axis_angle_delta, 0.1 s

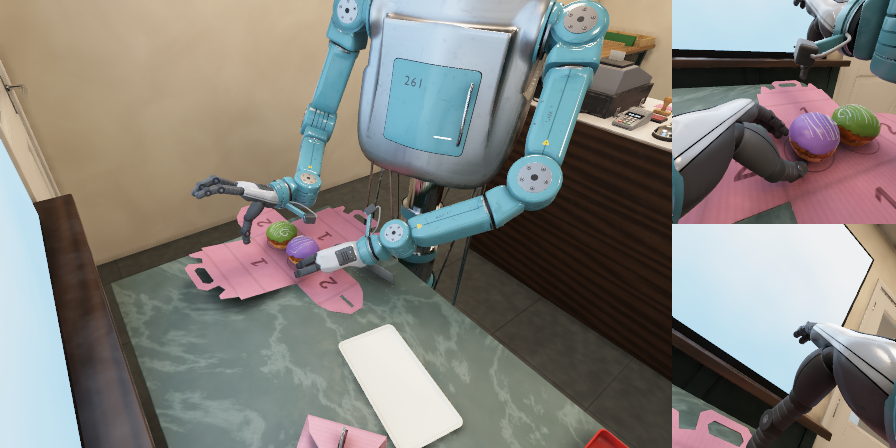R 535 -272 158, 82 -31 -48, 42 -25 87, 96, tips 15 -36 106, 21 129 107, 4 129 109. L 404 -128 16, -17 -69 -70, -93 36 -12, 52, tips 20 -16 124, 21 -80 126, 6 -85 125. Base. Camera 991 259 641, -71 -40 -58, -51 86 3

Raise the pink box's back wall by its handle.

right position: -0.2 -0.6 -0.5; rotation: 0.68 0.61 0.41 3.1; thumb: 0.1 1.2 1.0; index: 0.0 -1.2 1.0; middle: 0.0 -1.1 1.0
left position: -0.1 0.1 -0.7; rotation: 0.76 0.65 0.00 0.8; gripper: 5.5; thumb: -0.4 0.3 0.0; index: 0.0 -0.3 0.0; middle: -0.2 0.1 0.1
base: 0.0 0.0 0.0
